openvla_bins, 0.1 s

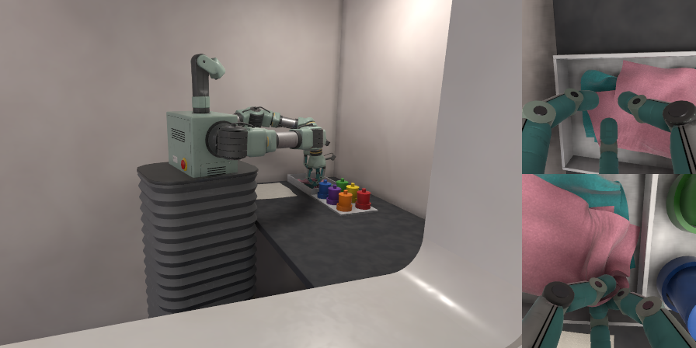R 276 47 1752, 11 94 33, -20 35 -92, 5, tips 0 -1 144, -13 8 141, -15 -3 139. L 284 -34 1918, 20 85 49, 72 21 -66, 23, tips 0 19 147, 17 -10 147, -17 -10 147. Base. Camera 1396, 1 -97 -24

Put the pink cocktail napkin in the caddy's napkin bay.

128 128 128 128 128 128 26 128 128 128 128 128 128 128 128 128 130 131 128 128 127 126 24 128 124 126 123 131 126 133 131 126 128 128 128
